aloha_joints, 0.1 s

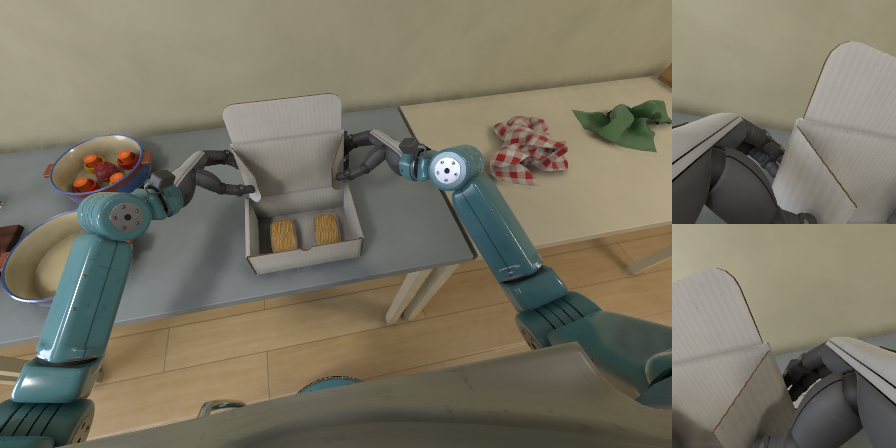R joints 22 21 -15 104 51 -51 46, 541 -95 163, 10 86 -49, 99 -12 -1, 51, tips 15 14 124, 21 79 126, 4 79 125. L joints 21 21 -15 106 49 -50 47, 540 97 162, 13 -86 -50, -99 -15 0, 51, tips 15 -13 124, 21 -79 126, 4 -79 126. Torso joints 329. Base. Camera 130 -12 572, 54 -10 -83, -17 -98 0
[0.366, 0.362, -0.266, 1.845, 0.852, -0.880, 0.827, 0.53, 0.015, -0.013, 0.124, 0.021, -0.079, 0.126, 0.004, -0.079, 0.126, 0.384, 0.366, -0.268, 1.823, 0.896, -0.887, 0.805, 0.53, 0.015, 0.014, 0.124, 0.021, 0.079, 0.126, 0.004, 0.079, 0.125, 0.329, 0.000, 0.000, 0.000]

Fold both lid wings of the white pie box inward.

[0.362, 0.349, -0.269, 1.853, 0.822, -0.882, 0.844, 0.39, 0.015, -0.022, 0.125, 0.021, -0.070, 0.126, 0.004, -0.070, 0.126, 0.386, 0.355, -0.274, 1.819, 0.880, -0.885, 0.810, 0.39, 0.015, 0.023, 0.124, 0.021, 0.070, 0.125, 0.004, 0.071, 0.125, 0.329, 0.000, 0.000, 0.000]
